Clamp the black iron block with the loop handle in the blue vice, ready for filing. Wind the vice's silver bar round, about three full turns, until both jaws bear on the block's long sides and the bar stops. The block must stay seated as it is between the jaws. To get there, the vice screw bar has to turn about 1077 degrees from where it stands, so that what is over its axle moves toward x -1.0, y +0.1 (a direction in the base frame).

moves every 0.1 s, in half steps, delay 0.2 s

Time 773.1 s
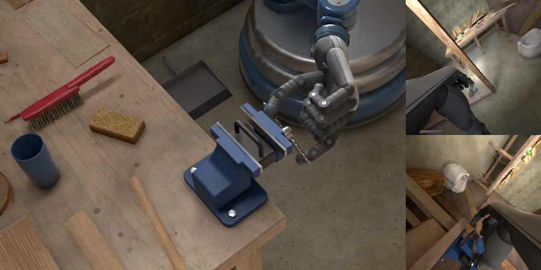C554 R510724405421507439561525425045t492525671i532621679m509562605r486557593l470555585e490681559 L624681503500600500436500577136t521516675i530352677m506351678r482350673l460353646e615683617

R486490500480494502500t527474502
R486490500480492502500t526474502
Rt527474502
R486490500480494502500t526474502
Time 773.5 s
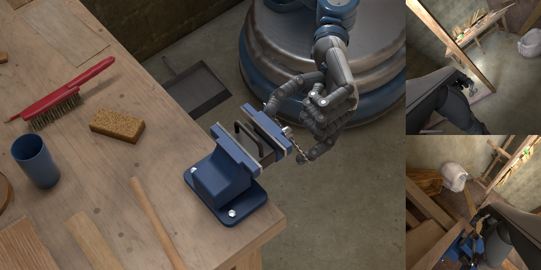C554 R510724405422507438561522424045t491525671i533621679m509562605r486557593l470555585e491681559 L624681503500600500436500577136t521516675i530352677m506351678r482350673l460353646e615683617

Rt527474502
R486490500480492504500t526474502
R486490500480492504500t527474502
Rt526474502
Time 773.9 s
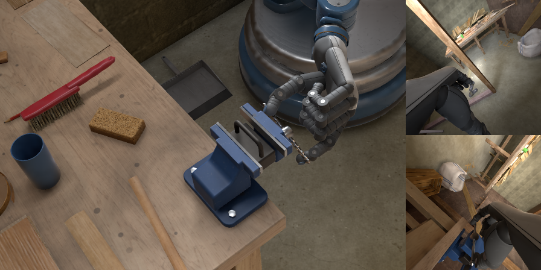C554 R510724405421507439562520424045t492525671i533621679m509562605r486557593l470555585e491681559 L624681503500600500436500577136t521516675i530352677m506351678r482350673l460353646e615683617

R486490501480492504500t527474502
R486490500480492504500t526474502
R486490500480492504500t527473502
R486490501480494504500t526474502i466532488
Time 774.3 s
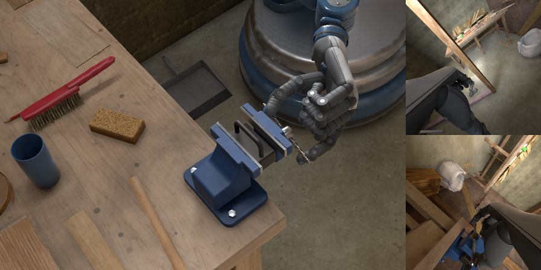C554 R510724405422507438562519424045t491525671i533621679m509562605r486557593l470555585e491681559 L624681503500600500436500577136t521516675i530352677m506351678r482350673l460353646e615683617

R486490501480492504500t527474502
R486490501480492504500t526474502
Rt527474502
R486490500479494506500t526474502
